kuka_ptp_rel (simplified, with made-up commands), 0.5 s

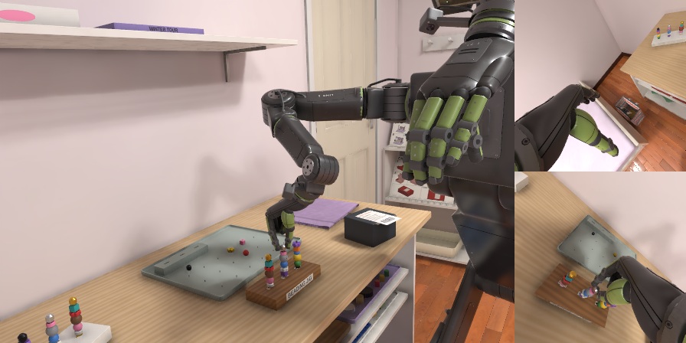R joints 93 42 -118 118 -119 99 -29, 414 -257 115, 0 0 -100, 33 -94 0, 0, tips 5 39 125, 26 54 126, 7 44 71, -10 41 63, -21 41 57. L joints 80 42 -41 105 60 -109 43, 509 228 403, 0 0 -100, -100 0 0, 96, tips 15 12 123, 21 -106 124, 4 -106 125, -13 -107 122, -28 -104 102. Torso joints 448. Base. Camera 934 502 511, -51 -83 -22, -84 53 -7

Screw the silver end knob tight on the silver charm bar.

R: PTP_REL {A1 -0.09, A2 -0.12, A3 0.00, A4 -0.04, A5 -0.02, A6 0.00, A7 0.11}
R: SET_thumb({thumb_x 5.2, thumb_y -0.8, thumb_z -0.9})
R: SET_index({index_x -1.7, index_y 0.5, index_z 0.1})
